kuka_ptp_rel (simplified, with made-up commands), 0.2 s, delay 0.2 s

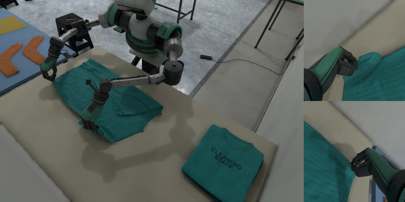R joints 69 53 -48 101 -132 74 -142, 630 -256 49, 3 -1 -100, 100 0 3, 0, tips 16 46 121, 21 59 125, 4 55 124, -12 52 122, -28 54 109. L joints 102 41 -86 78 63 -62 43, 708 201 71, 2 0 -100, -100 1 -2, 0, tips 16 -45 121, 20 -59 125, 4 -58 124, -13 -53 122, -28 -56 109. Torso joints 153. Base. Camera 960 727 852, -54 -38 -75, -61 79 5

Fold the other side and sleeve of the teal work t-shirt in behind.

R: PTP_REL {A1 -0.32, A2 1.34, A3 0.61, A4 2.22, A5 0.01, A6 0.07, A7 0.96}
L: PTP_REL {A1 1.77, A2 2.46, A3 -0.62, A4 4.36, A5 0.07, A6 -1.07, A7 1.84}
